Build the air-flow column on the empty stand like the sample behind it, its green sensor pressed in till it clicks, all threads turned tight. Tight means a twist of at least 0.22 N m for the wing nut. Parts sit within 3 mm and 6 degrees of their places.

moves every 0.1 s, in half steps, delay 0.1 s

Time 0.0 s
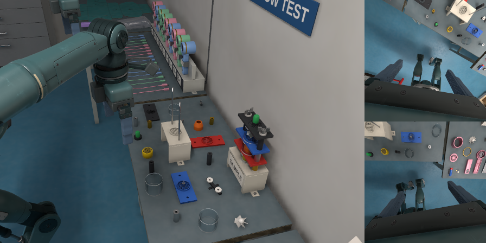C536 R466612396501600500550500413110e430563330 L417596485500600500549500413110e348554511

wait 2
R502500496500502500500
R503498488502506500500
R503496480502508500500
R504496474504512498500
R506496468504514498500
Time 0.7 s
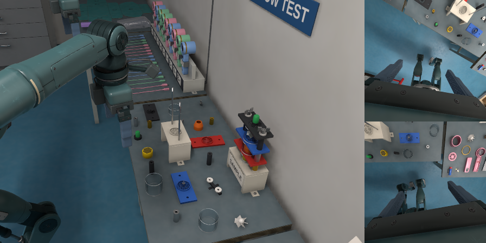C536 R466611392501600502544501410110e429564326 L417596485500600500549500413110e348554511

R506498460506518500500
R505500456506520500500e482520461
R503502452508522500500e477524457
R501504452510522501500e479532455
R501508450510524503500e483542453
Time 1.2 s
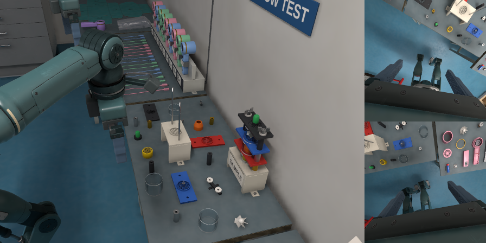C536 R467611381503600508529507404110e425569317 L417596485500600500549500413110e348555511

R499514452510526503500e485548453
R497520458512524505500e487556455
R496524464514524507500e489562459
R496528470515522509500e494566464
R495532480515520509500e498568470
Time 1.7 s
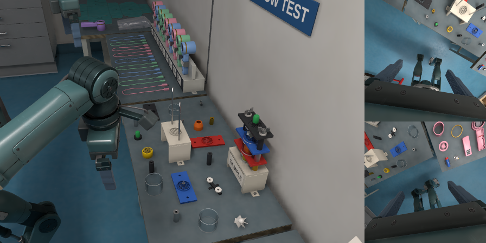C536 R467616370501598520505520402110e421584305 L417596485500600500549500413110e348555511

R495536490513518509500e505570478
R494536500513516511500e509570485
R495536510513514511500
R497534518511512511500e520560501
R498532528511510511500e526556506
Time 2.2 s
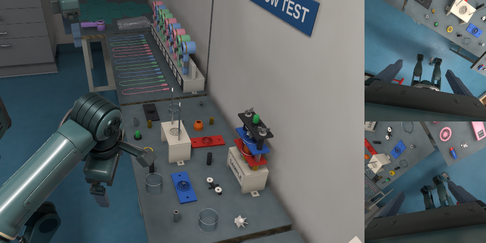C536 R466626369495594533488532406110e423603300 L417596485500600500549500413110e348555511

R496528538509508511500e531554514
R495524546507504510500e537550522 Le498498500
R493522553502502508500e542540527
R492516559500500506500e546532535
R490510563498498506500e546520537
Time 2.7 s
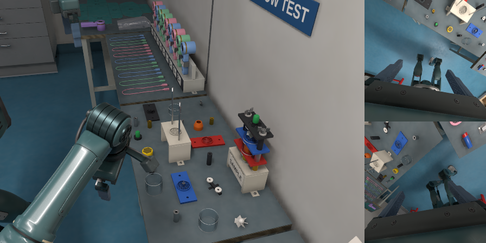C536 R465633381489592539480536409110e432617304 L417595485500600500549500413110e348554511

R488506565496496502500e547512541
R486502563494496498500e547502547
R484498561492494496500e545496547
R484494559490494495500e545482553
R483494557488496493500e541472552
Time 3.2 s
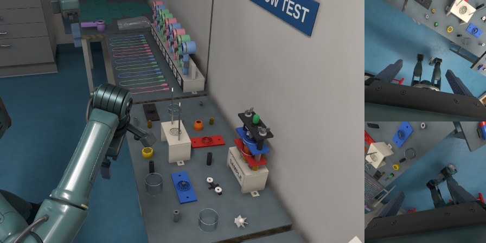C536 R461633398487594533484531406110e445619317 L417596485500600500549500413110e348554511

R483492551487498489500e533466550 Le500500502
R483490545487498485500e527460546
R484490539485498485500e525456549
R490488533485500483500e519452543
R492488527485502481500e512448539
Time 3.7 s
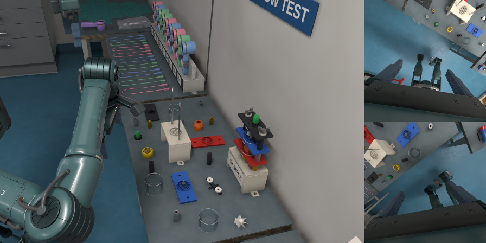C536 R457631411498598519489519402110e454609331 L417595485500600500549500413110e348555511

R493490520485502481500e508450538
R495488518485502481500e504446536
R497488514487504481500e500448530
R499488510489506481500e496452526
R502490506489506483500e495458522
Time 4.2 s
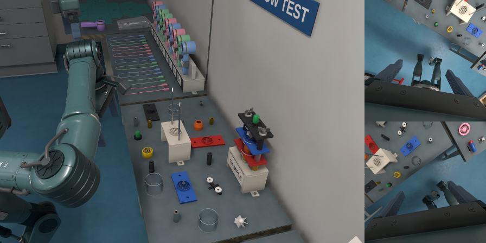C536 R455628416516599505488508401110e456595341 L417596485500600500549500413110e348554511

R504490504489504485500e493460520
R504490502491504485500e491464517
R502490502493504486500e491468513
R502492500495504488500e493476510
R502494500496504492500e495482508
